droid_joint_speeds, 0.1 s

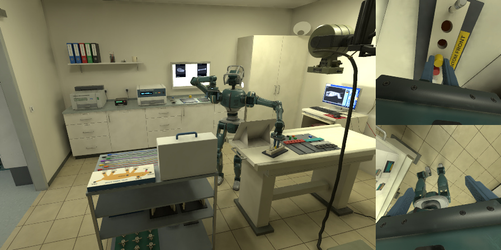R joints 143 42 -102 112 -45 98 -111, 319 -149 429, 0 0 -100, 0 -100 0, 110. L joints 91 63 -117 60 104 -68 -34, 483 545 66, 0 0 -100, -48 -88 0, 19. Torso joints 464. Base. Camera 2319 569 876, -84 -43 -34, -45 89 -1

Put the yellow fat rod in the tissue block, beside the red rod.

[0.00, 0.00, 0.00, 0.00, 0.00, 0.00, 0.00, 0.00, -0.06, -0.02, 0.01, -0.04, 0.02, 0.04, -0.02, 0.90, 0.000, 0.000, 0.000, 0.00]
